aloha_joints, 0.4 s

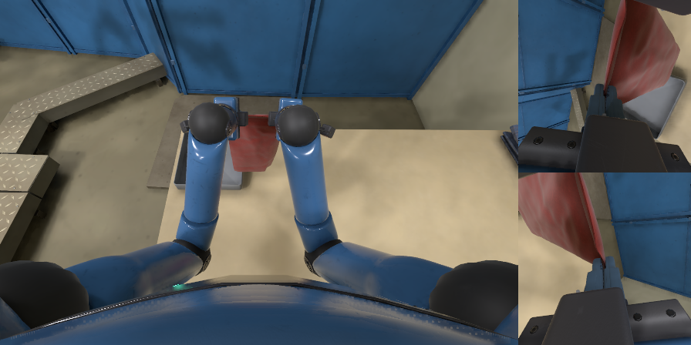R joints -25 17 131 -17 -103 -72, 550 -66 1200, 73 2 -68, 68 -7 73, 5. L joints -22 16 132 -9 -102 -77, 552 61 1200, 72 -13 -68, -69 1 -73, 5. Torso joints 776. Base. Head 0 60. Camera 97 0 1685, 50 0 -87, 0 -100 0
[-0.384, 0.284, 2.302, -0.156, -1.773, -1.345, 0.06, -0.441, 0.288, 2.294, -0.304, -1.793, -1.259, 0.06, 0.776, 0.000, 0.000, 0.000, 0.000, 1.049]

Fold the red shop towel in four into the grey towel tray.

[-0.214, 0.248, 2.356, -0.049, -1.774, -1.436, 0.02, -0.577, 0.349, 2.178, -0.389, -1.751, -1.176, 0.06, 0.776, 0.000, 0.000, 0.000, -0.002, 1.049]
